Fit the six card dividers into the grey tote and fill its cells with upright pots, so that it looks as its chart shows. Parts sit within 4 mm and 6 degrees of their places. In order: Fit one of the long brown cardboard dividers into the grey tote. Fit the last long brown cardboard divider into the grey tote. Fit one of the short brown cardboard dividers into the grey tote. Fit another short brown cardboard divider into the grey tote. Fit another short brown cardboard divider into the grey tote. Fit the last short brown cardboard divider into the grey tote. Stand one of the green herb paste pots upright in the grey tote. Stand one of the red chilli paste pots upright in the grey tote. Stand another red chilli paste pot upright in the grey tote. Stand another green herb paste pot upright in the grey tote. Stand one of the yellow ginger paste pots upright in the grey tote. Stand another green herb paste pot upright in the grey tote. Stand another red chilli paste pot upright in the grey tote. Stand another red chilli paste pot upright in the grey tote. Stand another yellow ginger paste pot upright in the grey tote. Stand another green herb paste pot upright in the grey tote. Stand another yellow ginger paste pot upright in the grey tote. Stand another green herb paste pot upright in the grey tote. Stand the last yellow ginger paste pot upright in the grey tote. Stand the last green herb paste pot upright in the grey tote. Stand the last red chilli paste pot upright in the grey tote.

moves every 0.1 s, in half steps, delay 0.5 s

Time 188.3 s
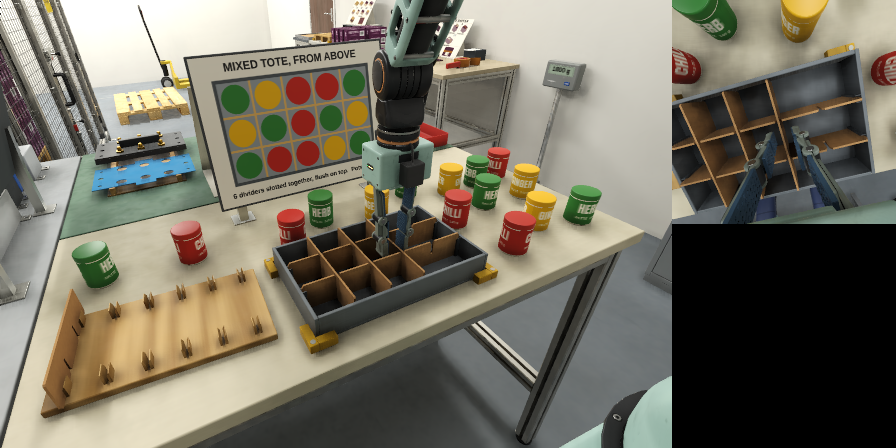C532 R522593386500600500591500542028e535458328

R399490459
R399496457
R397498459
R397500459500502500500
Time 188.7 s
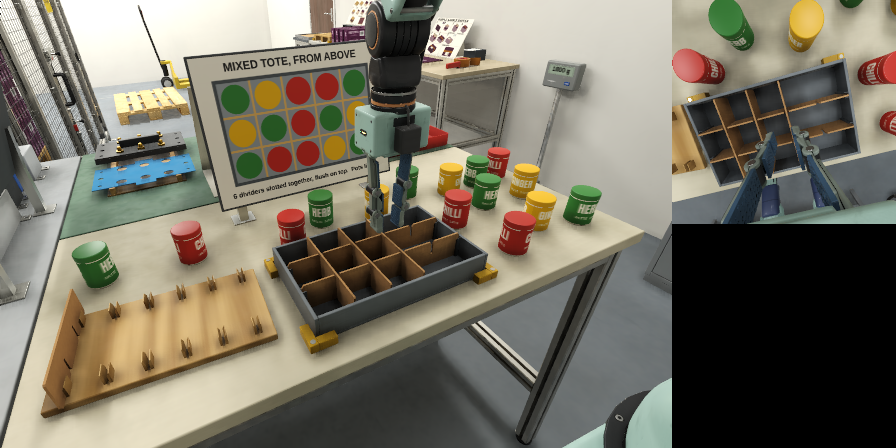C532 R516579384500600500591500542028e536452320

R395500459
R397502459
R397502459
R399504459500502500500
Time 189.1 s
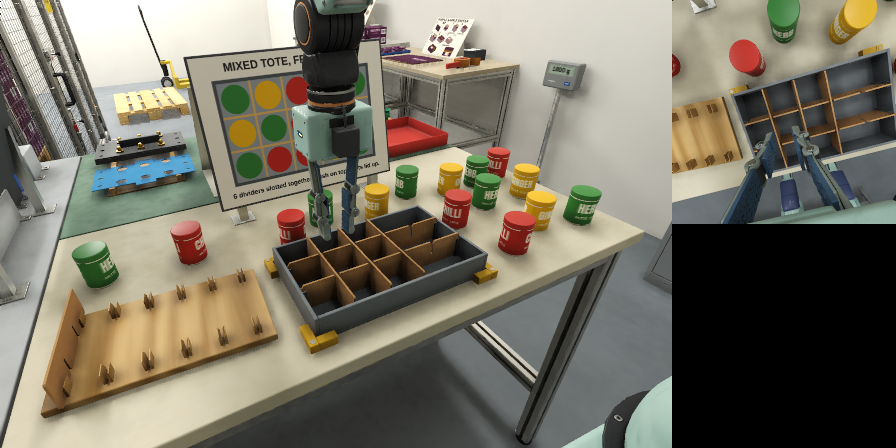C532 R494577375500600501591500541028e528451315

R397504459
R395504459
R399504461500502502500
R399504461
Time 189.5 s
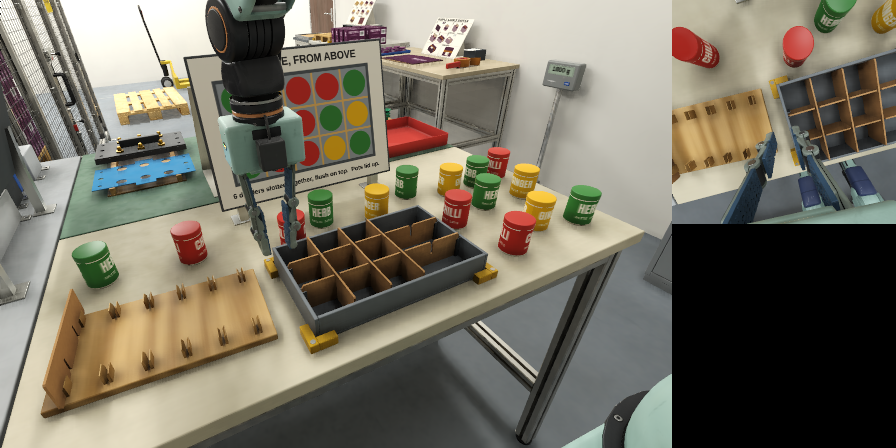C532 R471577366501600501592499540028e518454312

R399506459
R399506459
R395506459500502502500
R397506459
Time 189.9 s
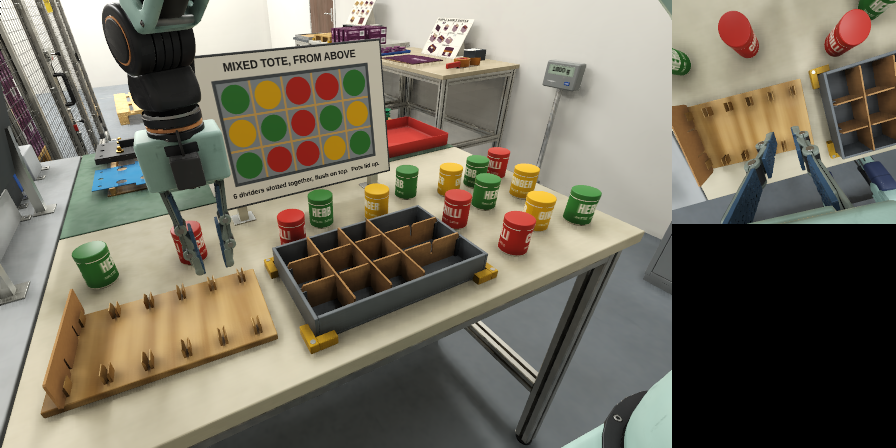C532 R449578358501600501592499539028e506459310

R399506461
R406506465
R422506469
R456504483502502502500
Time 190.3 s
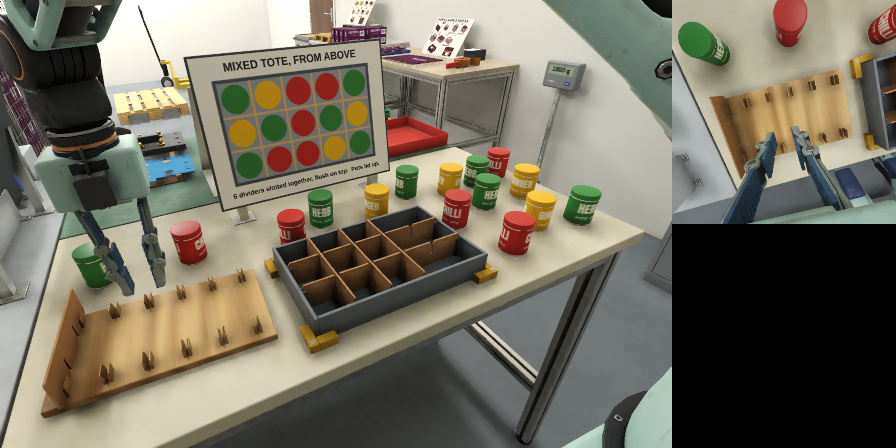C532 R426579349501600501592499538028e495468307

hold
R500498500500500502500
R500498502
hold
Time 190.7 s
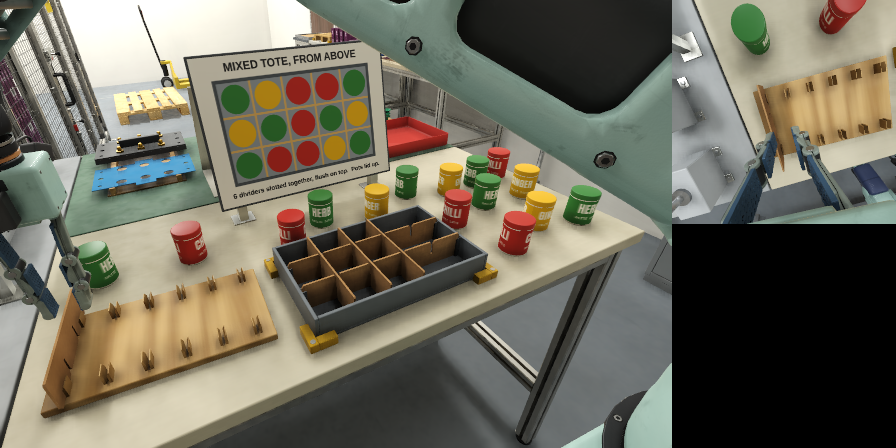C532 R405580341501600500593499538028e482482304

hold
R500526500
R498552500
R498560500
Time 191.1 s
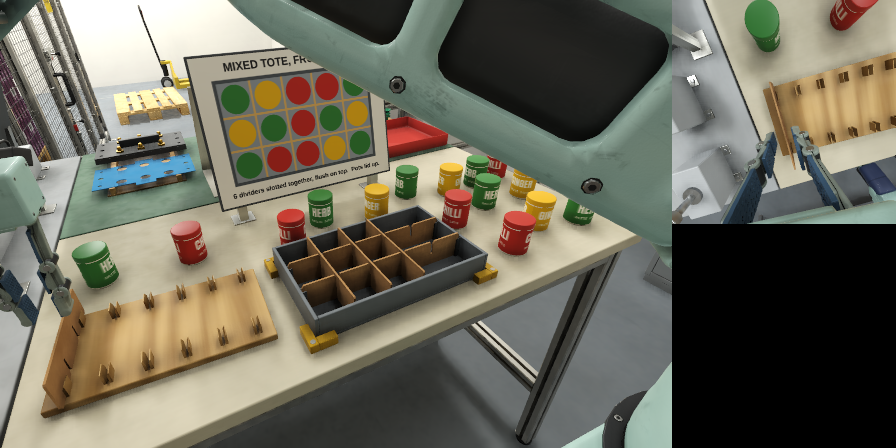C532 R402580339500600501593500537028e479487303

R500548500
R502530498
R500520500
R498508500
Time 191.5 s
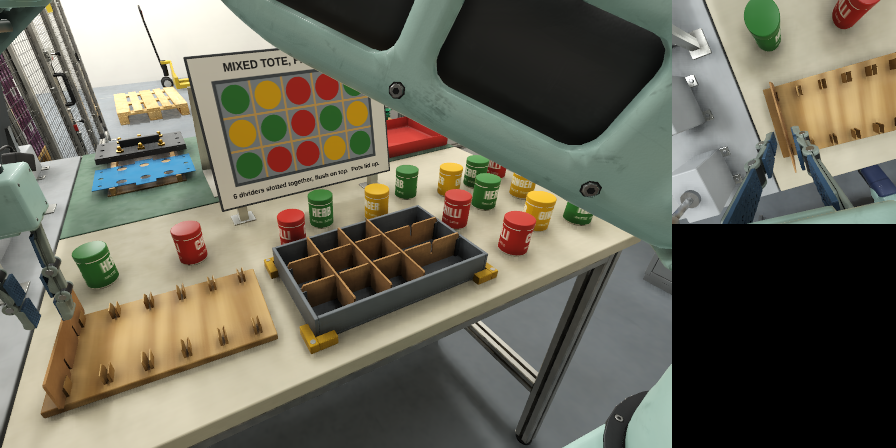C532 R402584339500600501593500537028e479488304

R500502500
R500500500500500500472
hold
hold
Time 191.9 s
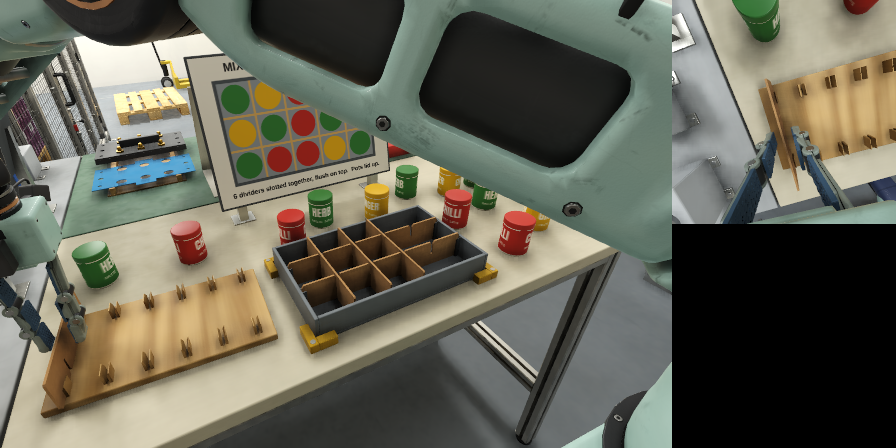C532 R402593339500600501593500537028e477492305

hold
hold
hold
R500496500
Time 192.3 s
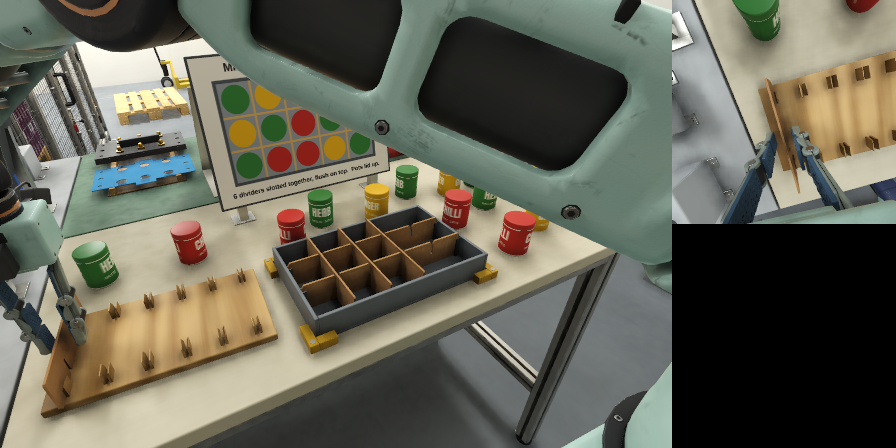C532 R402594339500600501593500537026e477493305

R500480500
R500458500
R500426498
R506410501
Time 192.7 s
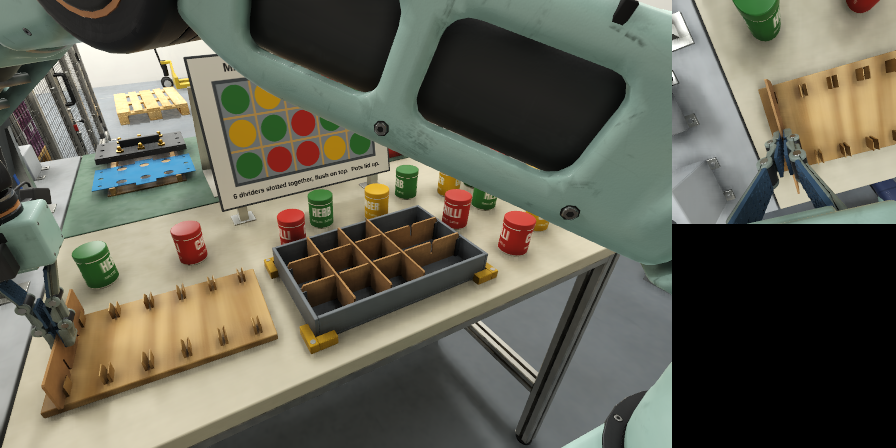C532 R402594339500600501593500537002e477493305

R536422514
R571452528
R589476537500498498500
R597486538500498498500
